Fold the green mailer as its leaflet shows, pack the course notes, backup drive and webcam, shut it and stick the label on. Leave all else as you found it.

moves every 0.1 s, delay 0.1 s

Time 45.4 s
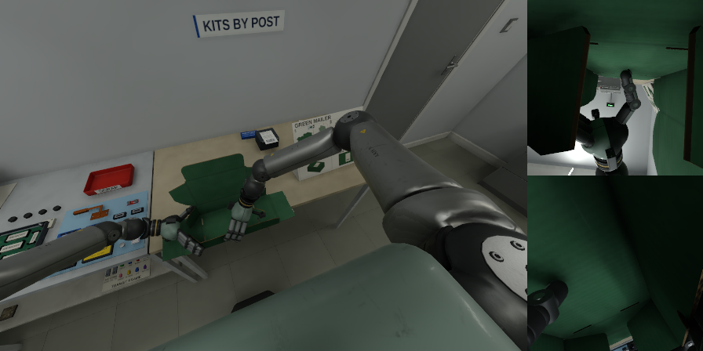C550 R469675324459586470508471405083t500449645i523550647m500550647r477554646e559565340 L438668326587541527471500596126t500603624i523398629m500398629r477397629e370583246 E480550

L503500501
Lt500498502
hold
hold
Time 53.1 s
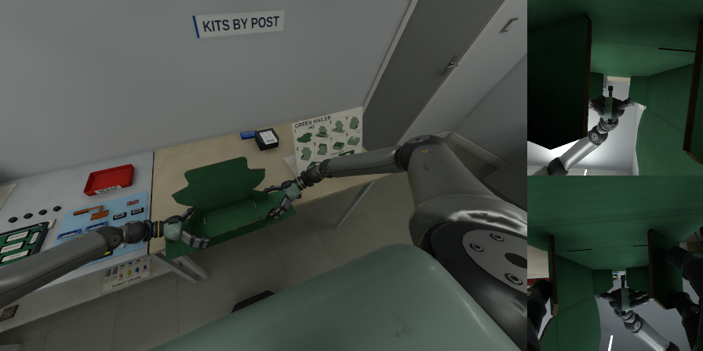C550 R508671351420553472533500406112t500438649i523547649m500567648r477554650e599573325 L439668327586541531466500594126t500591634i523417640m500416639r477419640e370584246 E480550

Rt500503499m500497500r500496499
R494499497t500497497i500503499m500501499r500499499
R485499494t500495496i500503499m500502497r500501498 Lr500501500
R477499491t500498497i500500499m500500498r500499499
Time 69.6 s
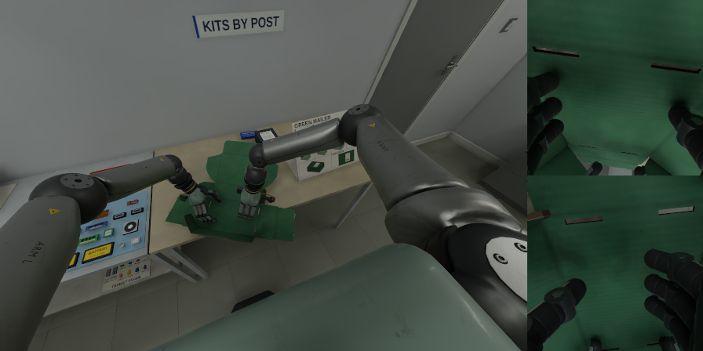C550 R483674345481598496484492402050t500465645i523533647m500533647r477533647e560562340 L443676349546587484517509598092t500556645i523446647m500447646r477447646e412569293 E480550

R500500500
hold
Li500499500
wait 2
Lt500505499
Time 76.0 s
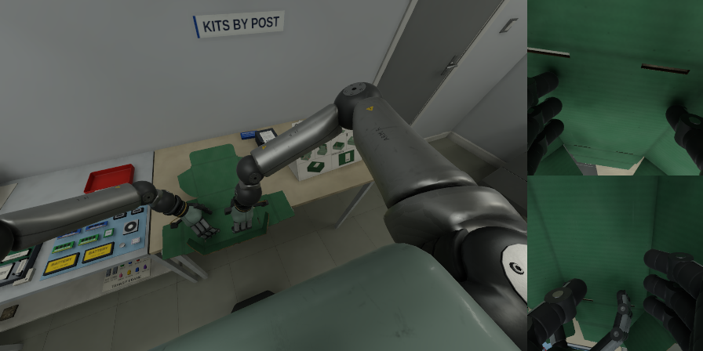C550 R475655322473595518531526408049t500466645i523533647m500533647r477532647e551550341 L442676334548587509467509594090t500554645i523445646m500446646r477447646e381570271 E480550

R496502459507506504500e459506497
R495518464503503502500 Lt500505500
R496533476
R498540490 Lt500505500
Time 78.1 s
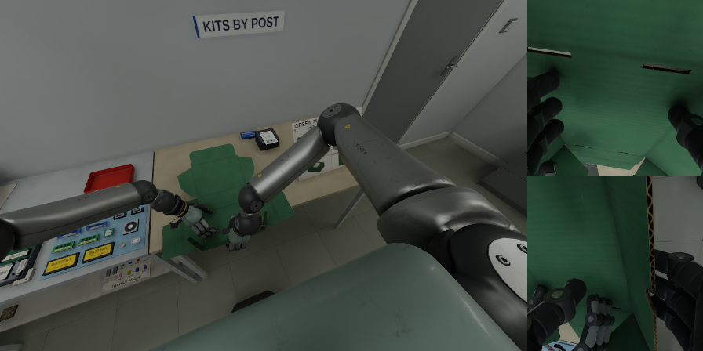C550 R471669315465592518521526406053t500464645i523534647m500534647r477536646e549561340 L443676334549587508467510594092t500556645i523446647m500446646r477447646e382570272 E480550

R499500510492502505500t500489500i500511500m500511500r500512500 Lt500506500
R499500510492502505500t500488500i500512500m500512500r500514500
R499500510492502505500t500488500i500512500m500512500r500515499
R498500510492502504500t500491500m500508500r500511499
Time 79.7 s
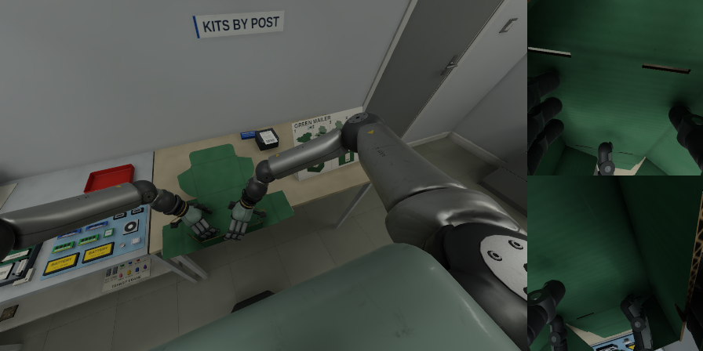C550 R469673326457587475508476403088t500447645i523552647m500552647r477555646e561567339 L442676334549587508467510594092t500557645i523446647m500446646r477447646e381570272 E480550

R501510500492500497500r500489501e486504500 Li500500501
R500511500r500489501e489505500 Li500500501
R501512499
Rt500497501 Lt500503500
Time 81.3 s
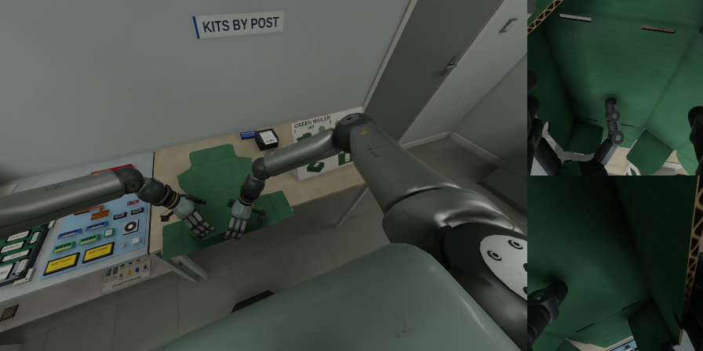C550 R468675326459586469508470405086t500449645i523552647m500552647r477552647e559567340 L439658333549587508467510594126t500576644i523425645m500426646r477426646e375559268 E480550

Rt500489499r500489500 L478487497503502496500t500512493i500488493m500487493r500487493
Rt500488499r500489500 L473495495504503493500t500514491i500488492m500488492r500488492
L470502494504504492500t500513490i500488491m500488491r500487491
Rt500488499 L471504495504504492500t500513489i500487491m500487491r500487491
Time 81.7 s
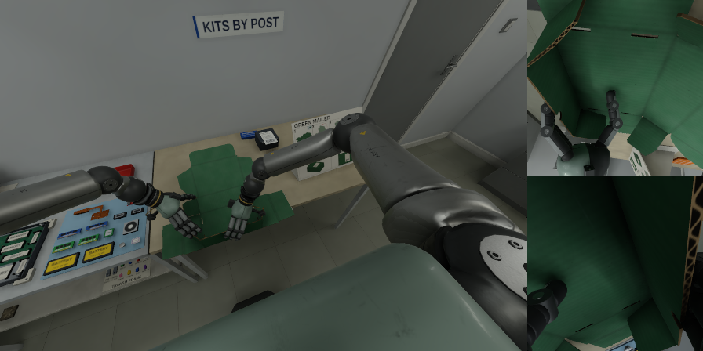C550 R469675326459586469508470405087t500448645i523552647m500552647r477551647e559567340 L427655331558581510473507596126t500591635i523409636m500409636r477409636e370558261 E480550

Rt500488499 L471505494504504492500t500513488i500487491m500486491r500487491
L472505494504504492500t500510491m500490494
Rt500487499 L472506494504504493500
Rr500491500 L472506495505503493500r500497498
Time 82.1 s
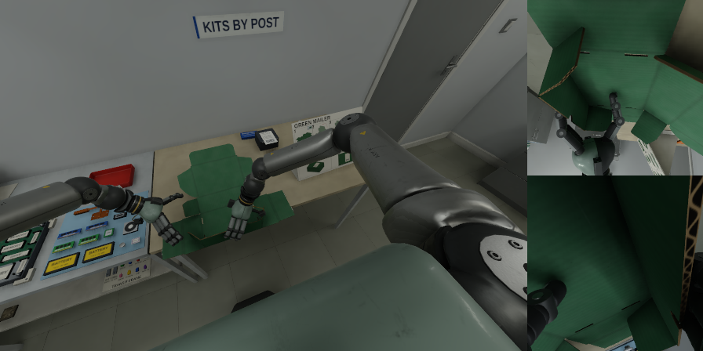C550 R469675326459586469508470405087t500448645i523552647m500552647r477551647e559567340 L416656329566574511479504598126t500601626i523400630m500397629r477400630e367561255 E480550

L474507497503503492500
L477509498501504491500
Rt500486499 L485511502498504491500
Rt500486498r500492500 L492513504495503492500
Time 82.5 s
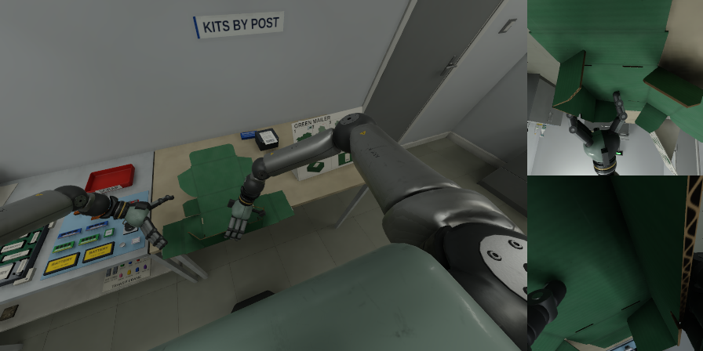C550 R469675326459586469508470405087t500448645i523552647m500552647r477551647e559567340 L406660328577564508485506599126t500602625i523400630m500397629r477397628e370565258 E480550

L497513506494502493500
L498513506494502493500
Rt500485498r500493500 L499513506493502493500
L500515506493502494500
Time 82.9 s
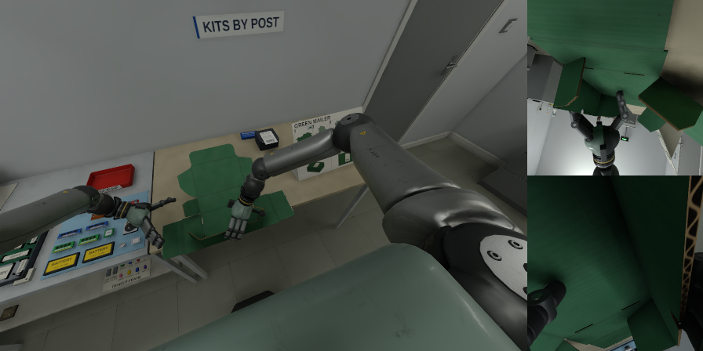C550 R469675326459586469508470405087t500447645i523552647m500552647r477551646e559567340 L405665330583556500489515598126t500602625i523400630m500397629r477398628e381574270 E480550

L505517508495502495500
L509517508497501496500
L507511504498500497500
Rr500494501 L503504501
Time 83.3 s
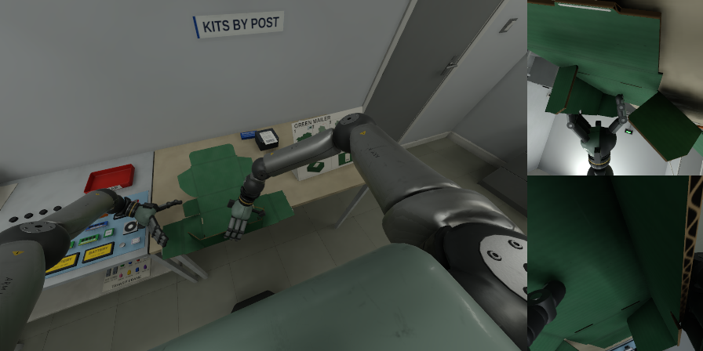C550 R468675326459586469508470405087t500447645i523552647m500552647r477551646e559567340 L408671332586551495493522597126t500602625i523400630m500397629r477398628e394586277 E480550

Rt500484499 L500501500
hold
hold
Rt500484498r500495500
hold
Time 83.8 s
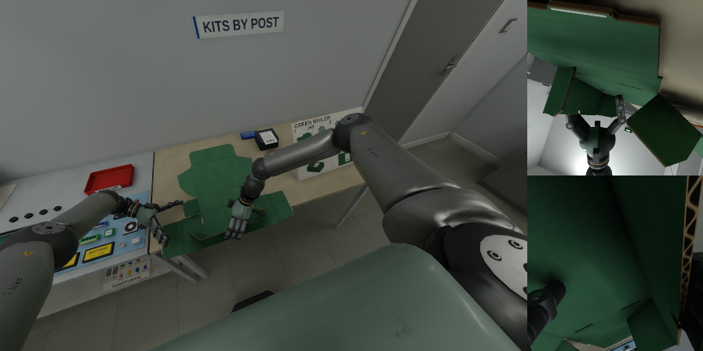C550 R469675326459586469507470405088t500447645i523552647m500552647r477551647e559567340 L408671333586551495493521597126t500602625i523400630m500397629r477398628e394586277 E480550

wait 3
L512501504500500499500
Rr500496501 L525503508500500497500
L532503510500499496500
Rr500496500 L531503510500499496500
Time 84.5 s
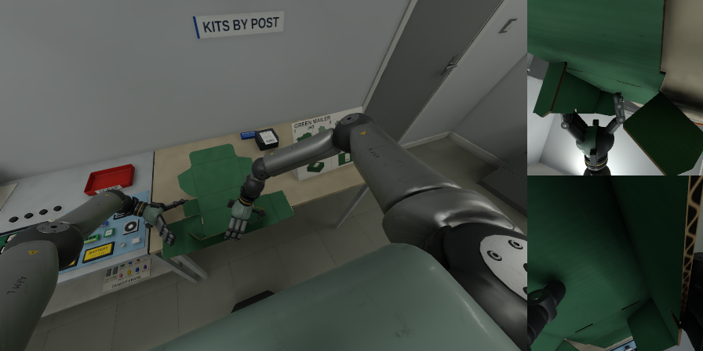C550 R468675326459586469508470405088t500447645i523552647m500552647r477552647e559567340 L418672336588547496493522597126t500602625i523400630m500397629r477398628e396588278 E480550

Rt500489499r500497500 L531502509500499496500
Rt500500501i500499500m500498500 L528501507500499497500
Rt500503500i500498500m500497500 L520495502501499498500
L511489494503500500500
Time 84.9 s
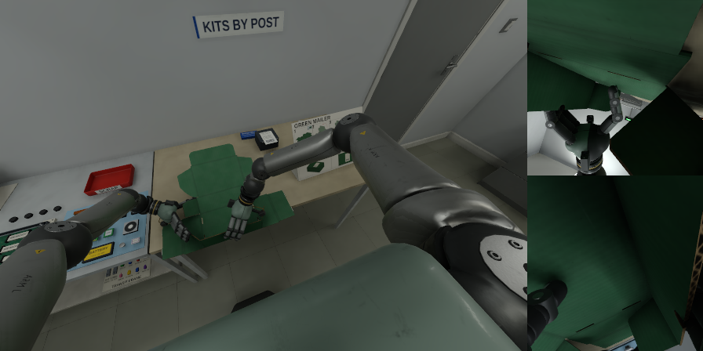C550 R468675327459586470507470405083t500451645i523551647m500551647r477555646e559567339 L428672338590544497493522597126t500602625i523400630m500397629r477398628e397588278 E480550

Rm500499500r500495500 L507487488506499500500
Rt500497501i500501500r500494501 L509490483508499499500
Rt500495501m500501500r500494501 L510494481509498499500
Rr500495501 L511497482509497499500
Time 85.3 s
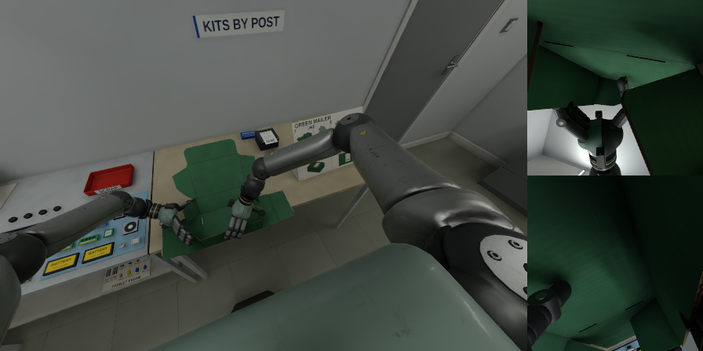C550 R469675327459586469507470405081t500452644i523551647m500550647r477556646e559567339 L432668331590543506489509599126t500602625i523400630m500397629r477398628e382583266 E480550

Rt500495501 L512499482509497500500
Rt500495501m500501500 L511501483508497500500
Rt500494501i500501500 L508501490505498500500
Rm500501500 L504500496
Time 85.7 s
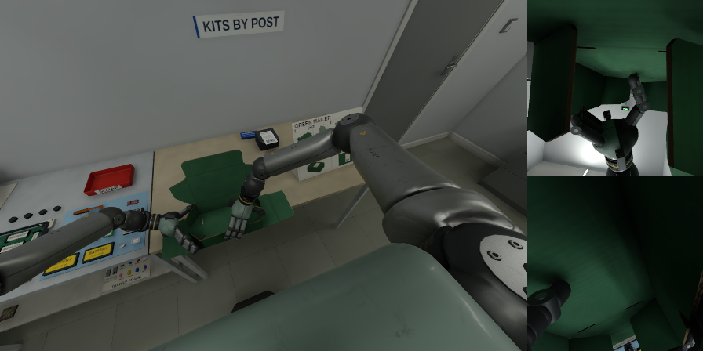C550 R469675327459586469507470405082t500451645i523552647m500551647r477557646e559567339 L435668326589542514484500599126t500602625i523400630m500397629r477398628e374585254 E480550

Rm500501500 Lt500501500
R502510496
hold
L505500500501497499500t500499501
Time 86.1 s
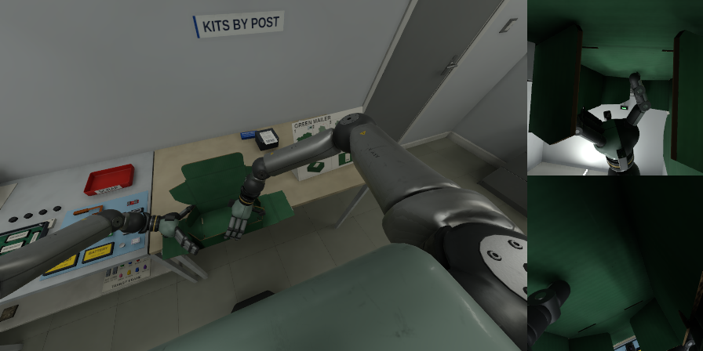C550 R469675327459586469507470405083t500451645i523552647m500551647r477557646e559567339 L435668326589542515484500599126t500604624i523400630m500397629r477398628e374585253 E480550

L508500501501492499500
L509500501500490499500
L508500502500491499500t500498501
Lt500498502
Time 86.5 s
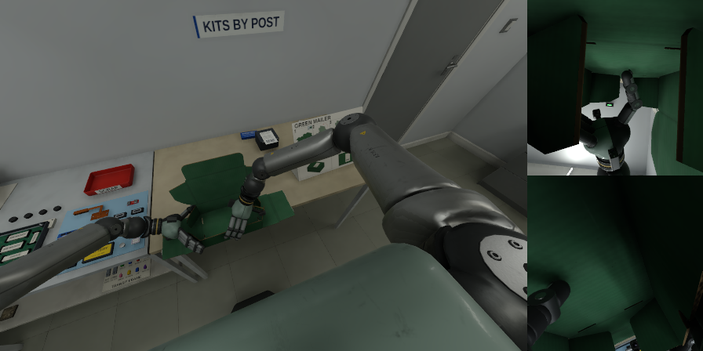C550 R469675327459586470507470405083t500451645i523552647m500551647r477557646e559567339 L438668327587541527471500596126t500603624i523400630m500397629r477398628e372588246 E480550

L503500500500498500500
hold
Lt500498502
Lt500498501i500502501m500502501r500502501
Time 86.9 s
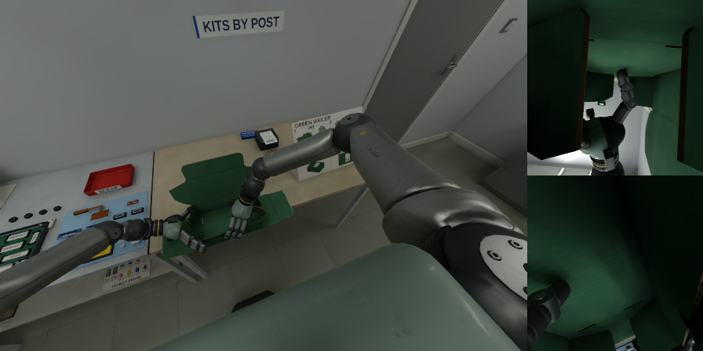C550 R469675327459586470507470405083t500451645i523552647m500551647r477557646e559567339 L438668327587541528469500595126t500603624i523400630m500397629r477398628e372589244 E480550

L500500500t500499501i500506504m500506504r500506504
L499500500
L498500501i500506503m500505502r500506503
L498500501i500504502m500505502r500506503
L497499501t500499501m500505503r500505503
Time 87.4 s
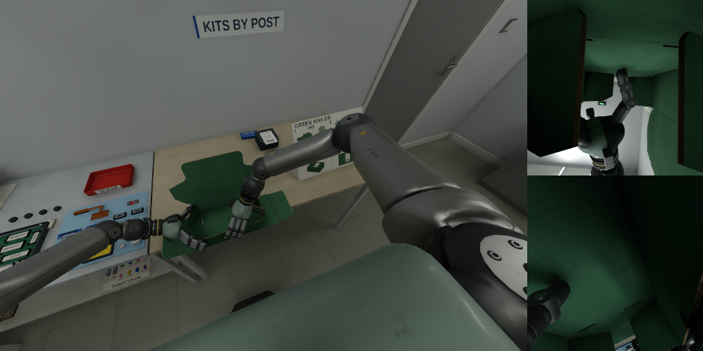C550 R469675327459586469508470405083t500451645i523552647m500551647r477557646e559567339 L437668328587541528470500595126t500604624i523407634m500404633r477405633e372589245 E480550

L497499501t500496503i500499500m500499500r500499500
Lt500495504i500500501m500499500r500499500
Lt500494505i500501501m500500501r500501501
Li500502501m500501501r500502501
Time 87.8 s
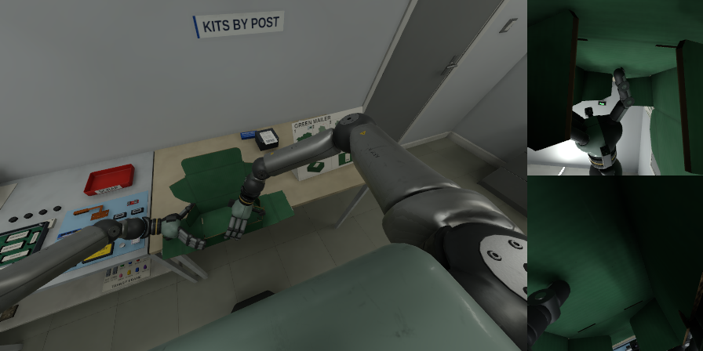C550 R469675327459586469508470405083t500451645i523552647m500551647r477557646e559567339 L436668328587541527470500595126t500602626i523407635m500406634r477406634e372588245 E480550

hold
Lt500496503i500502500m500502500
Lt500496503i500501500r500501500
Lt500495504i500501501m500502501r500502501
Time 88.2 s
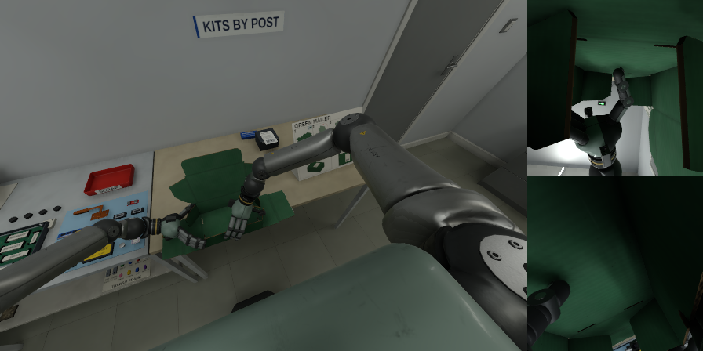C550 R469675327459586470507470405083t500451645i523552647m500551647r477557646e559567339 L436668328587541528470500595126t500600627i523410636m500408635r477408635e372588245 E480550

Li500501501
Lt500495504i500502501m500502501r500502501
R503507495 Lt500494505i500503501r500502501
R510489492 Lt500493505i500503501m500503501r500503501
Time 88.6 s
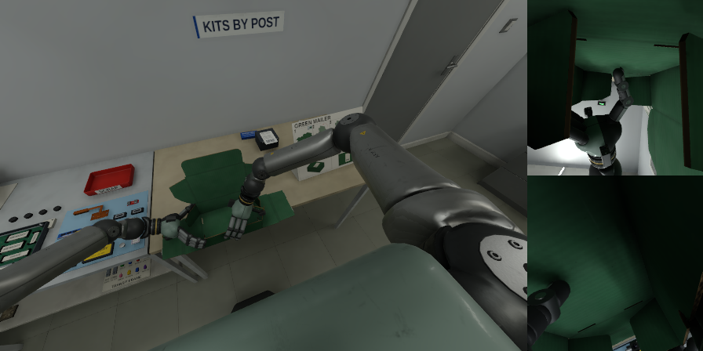C550 R469675327459586470507470405083t500451645i523552647m500551647r477557646e559566339 L436668328587541528470500595126t500598628i523412637m500409636r477410636e372588245 E480550

R518469490 Li500502502r500502502
R522453495t500498500 Lt500494505i500503503m500504503r500502502
R528452500 Li500504503m500505503r500503502
R535464510 Lt500494504i500506503m500506503r500505502
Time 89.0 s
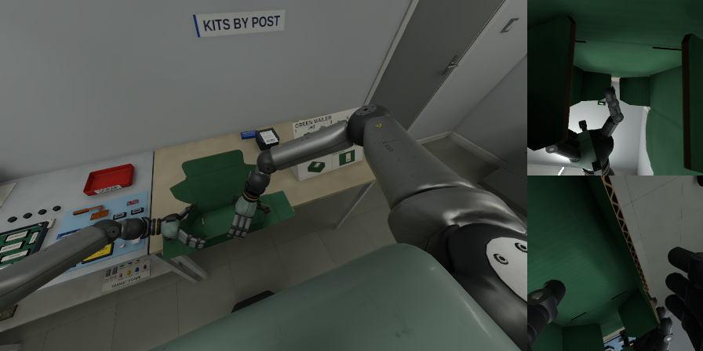C550 R478658324460586467507467406087t500447645i523552647m500551647r477552647e572556338 L437668327587541528470500595126t500595631i523413638m500410636r477412638e372588244 E480550

R542479519e534482493 Lt500493505i500506503m500507504r500505503
R547491526e532486491 Lt500496503i500503502m500504503r500502502
R547498528500500501500e531491491 Lt500499501m500502502r500501501
R540504526502498505500
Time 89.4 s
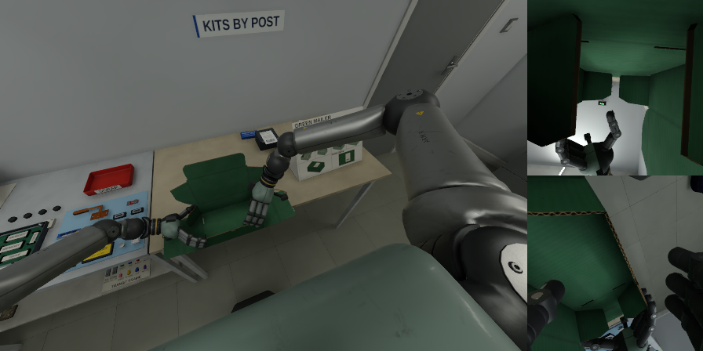C550 R497653335460585467507467406088t500446645i523552647m500552647r477552647e587550334 L437667328587541527470500595126t500593633i523414639m500413638r477414639e372588244 E480550

R533508523504496510500 Lt500501500i500501501m500501501r500500499
R523511519506495513500 Lt500501500
R514513516507495516500 Li500501500m500501500r500499500
R510513515508495517500 Lt500499500i500501500m500501500
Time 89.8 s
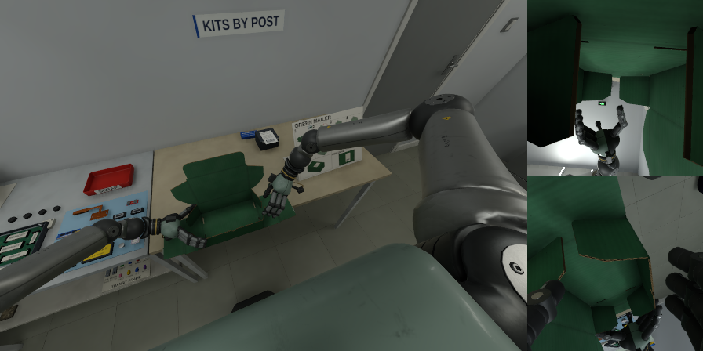C550 R507657344446579470519477405088t500446645i523552647m500552647r477552647e598554329 L436667328587541527470500595126t500596631i523414639m500412638r477413638e371588244 E480550

R510513514508495517500 Lm500500499
R510512513508495516500
R509514513507495517500 Li500500501m500501501
R501520509504496518500 Lt500499501i500500501r500501500
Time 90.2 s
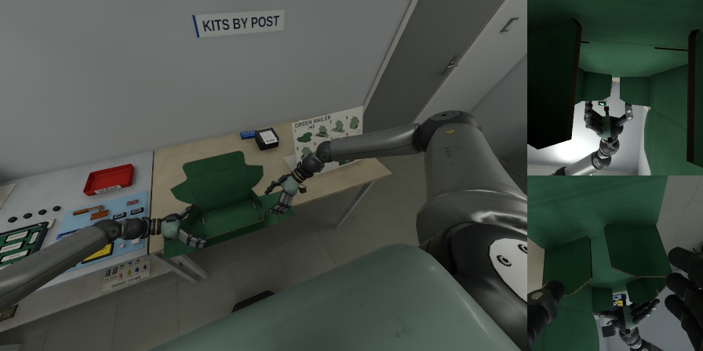C550 R511663351430566473530494405088t500446645i523552647m500552647r477552647e602561325 L437667328587541527470500595126t500596631i523413639m500410636r477412638e371588244 E480550

R494525503501497516500 Lm500502502
R494517499500499510500 Li500501500
hold
R499499499 Lm500502501
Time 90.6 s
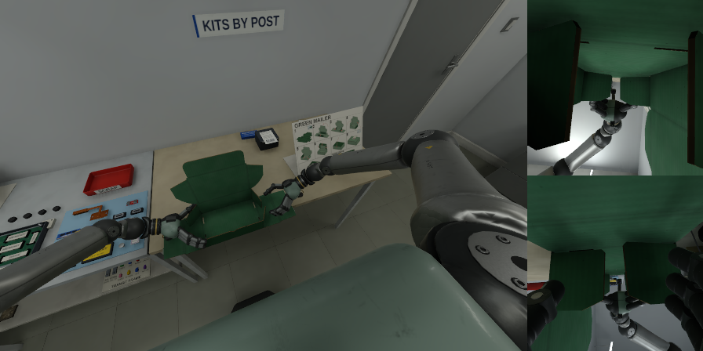C550 R509670351421554472533500406088t500446645i523552647m500552647r477552647e600570325 L437667327587541527470500595126t500596630i523413639m500410636r477411637e372588244 E480550

hold
R497500498 Lm500503501
R484501495500500501500 Lt500496503i500503502m500504502r500503502
R472503491500500502500 Lt500493505i500505503m500506503r500505503
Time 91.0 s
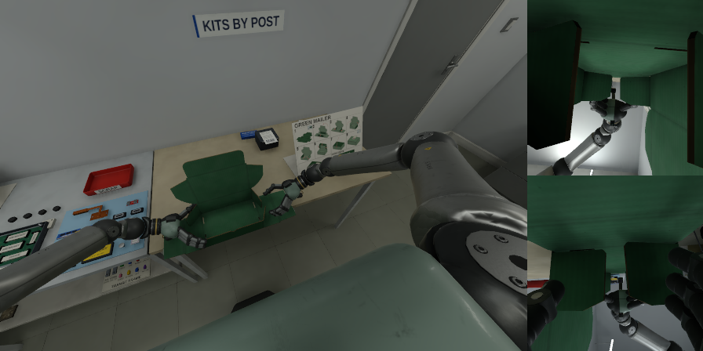C550 R506670351421554472533500406088t500446645i523552647m500552647r477552647e598571326 L436667328587541527470500595126t500596631i523413639m500410636r477412637e371588244 E480550

R471502490 Lt500492505i500506503r500506503
R475500491 Lm500505503r500504502
R478499492500501500500 Lt500496503
R478499491e487503506
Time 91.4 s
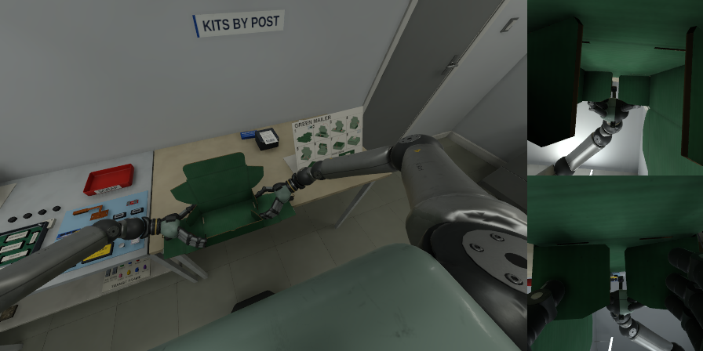C550 R496671348420553472533500406088t500446645i523552647m500552647r477552647e594574327 L436667328587541527470500595126t500593633i523415640m500414638r477414639e371588244 E480550

R478499491 Lt500498502i500504502
R478499491
R479499491 Lt500498501m500502501
R481500492t500500499r500502499 Lm500501501r500501501
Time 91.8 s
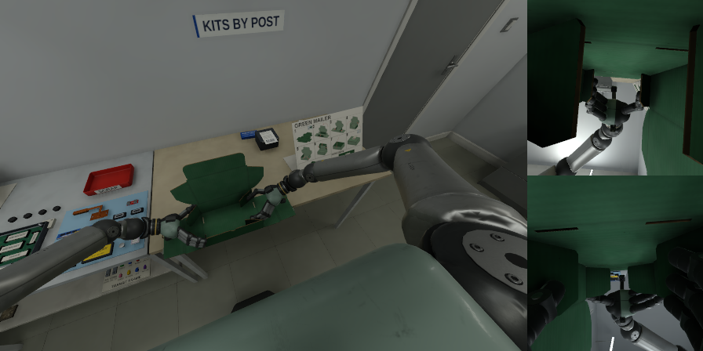C550 R487671344420553472533500405088t500447645i523552647m500552647r477551647e590575329 L436667327587541527470500595126t500594632i523416640m500413638r477414639e372588244 E480550

R488500495 Lt500498501i500503502
hold
Li500504502
Rt500499500
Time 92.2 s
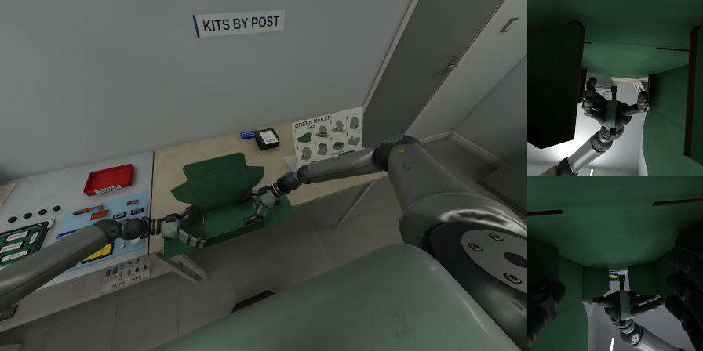C550 R483671343420553472532500405087t500447645i523552647m500552647r477552646e588576330 L437667327587541527470500595126t500595632i523415640m500412638r477413639e372588244 E480550

hold
Rt500498500
hold
R501499498
Rr500502500
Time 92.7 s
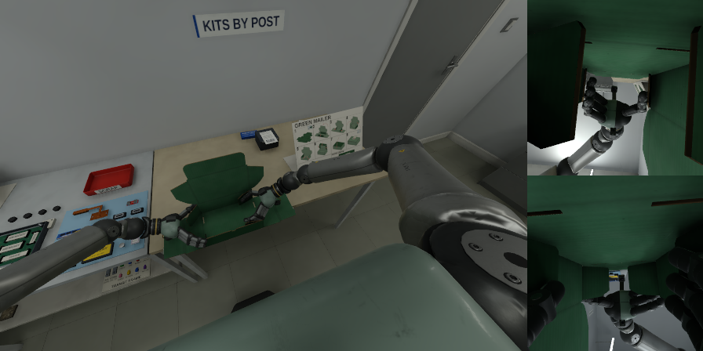C550 R483671343420553473532500405088t500446645i523552647m500552647r477552646e588576330 L437667328587541527470500595126t500595632i523416640m500412638r477414639e372588245 E480550

hold
hold
R523498508t500504501i500498500m500497500r500496501
R545497516t500507501i500494500m500493500r500492501
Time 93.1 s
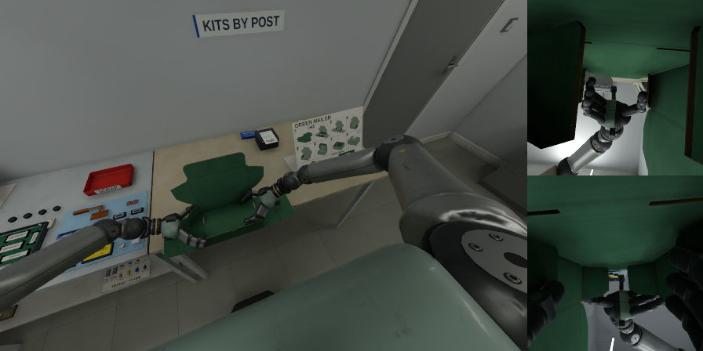C550 R486670344420553473532500405087t500447645i523552647m500551647r477552646e591575329 L437668327587541527470500595126t500595632i523416640m500412638r477414639e372588245 E480550

R555496519499500500500t500510500i500491500m500490500r500489500
R551496517498501500500t500510500i500489500m500489500r500489500
R541495510494506499500i500489500m500488500r500489500
R531493502489511498500t500506500i500489500m500495500r500495500
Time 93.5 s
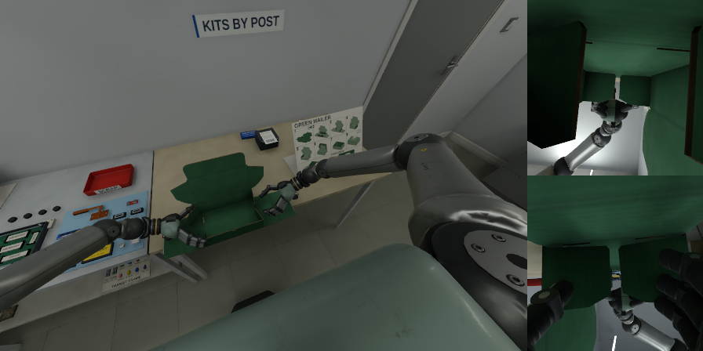C550 R509669351419552474526493404063t500457645i523539647m500538647r477538647e600572324 L436667327587541527470500595126t500595632i523416640m500412638r477414639e371588244 E480550

R524492497486513498500t500505500i500495500m500495500r500495500
R520492496486513498500i500495500m500496500r500496500
R519493495486513498500t500505500 L501499497
R519493496487514498500t500505500 L501499495
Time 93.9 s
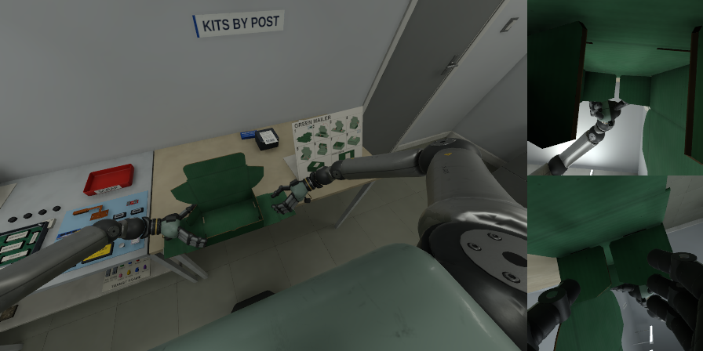C550 R518665350416550480506472404054t500462645i523534647m500534647r477534647e610570317 L437667327587541527470500595126t500595632i523417641m500413638r477414639e371588244 E480550

R520493495487514498500t500505499i500497499m500497499r500497499 L502499494
R519492494486513498500t500512498i500493499m500493499r500493499 L502499494
R519493495486513498500t500501500i500499500m500499500r500499500
R518496495487513499500i500502500m500502500r500502500 Li500501501
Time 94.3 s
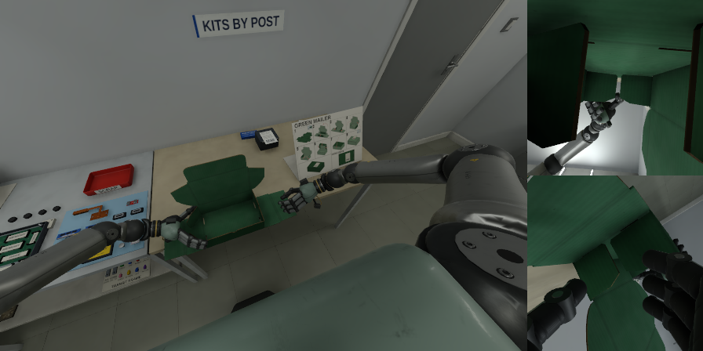C550 R525663348414550486489456411043t500469644i523529646m500529646r477530646e618568310 L437667326587541527470500595126t500595632i523417641m500413638r477414639e371588243 E480550

R516500495487514501500 L500500499
R514505494487514502500m500502500r500502500
R513507493487514503500t500499500
R513508493488514504500
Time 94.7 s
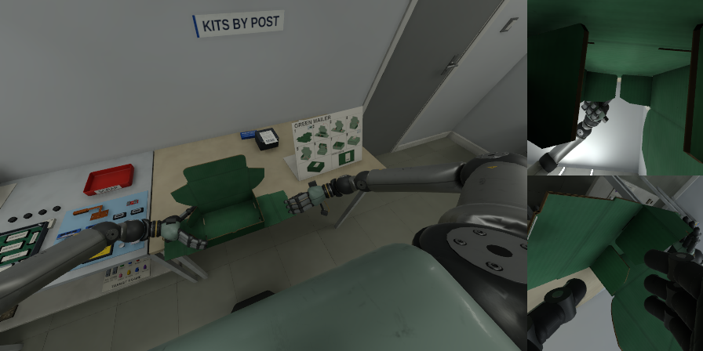C550 R532665347411546495472439426050t500466645i523533646m500533646r477533646e623569304 L437667326587541527470500595126t500595632i523416641m500413638r477414639e371588243 E480550

R512508493488514504500 Li500501500
R513508493488514503500e504504493 Lt500498502
R512508493488514503500
R512508493488514504500 Lr500501500
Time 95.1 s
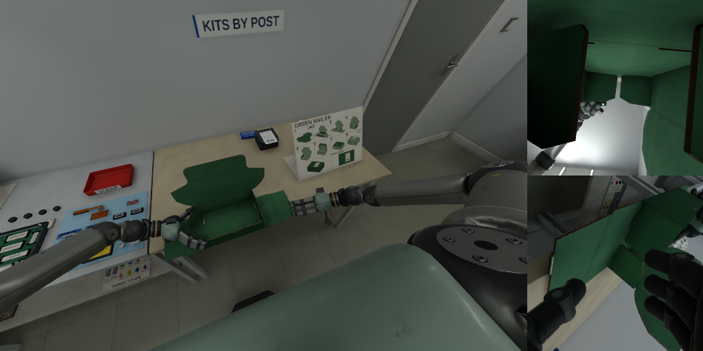C550 R537668344409541506462425446050t500465645i523533646m500533646r477533646e625571300 L437667326587541527470500595126t500595631i523417641m500413638r477414639e371588243 E480550

R512508493488514504500
R512508494488515503500 Li500500501
R512508493488515503500 Li500499500
R512508493488514504500 Lt500498501m500501500r500501501
